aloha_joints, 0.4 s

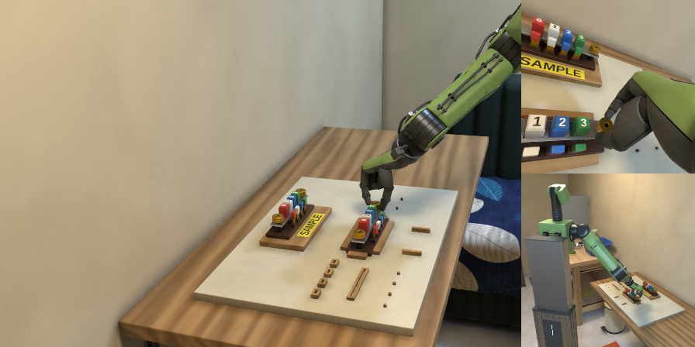R joints -31 47 98 -66 104, 271 -514 890, 5 -3 -100, 21 -98 4, 14, tips 15 27 125, 15 67 126, 7 45 63, -10 42 56. Torso joints 886. Base. Camera 1132 646 1491, -42 -84 -34, -89 46 -5
[-0.539, 0.815, 1.714, -1.144, 1.817, 0.15, 0.015, 0.027, 0.125, 0.015, 0.067, 0.126, 0.007, 0.045, 0.063, -0.010, 0.042, 0.056, 0.886, 0.000, 0.000, 0.000]

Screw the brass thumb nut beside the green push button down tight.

[-0.744, 0.996, 1.633, -0.480, 1.383, 0.19, 0.015, 0.024, 0.125, 0.015, 0.070, 0.126, 0.007, 0.044, 0.071, -0.010, 0.041, 0.064, 0.886, 0.000, 0.000, 0.000]
